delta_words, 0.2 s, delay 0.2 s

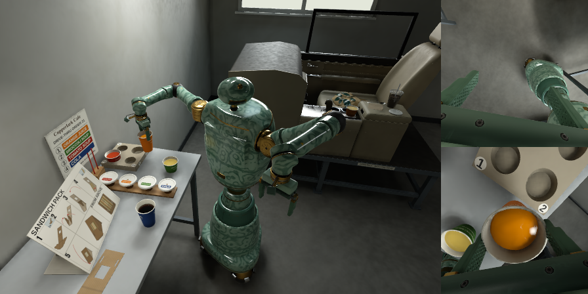R -463 891 1366, 1 100 0, -61 0 79, 85. L 199 700 639, 0 100 0, -73 0 68, 110. Base. Camera 1072, 0 58 81, 100 -1 0

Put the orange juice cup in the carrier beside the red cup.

R left 81 up 18 near 48 ccw 24 close 4 L down 1 tipaway 0
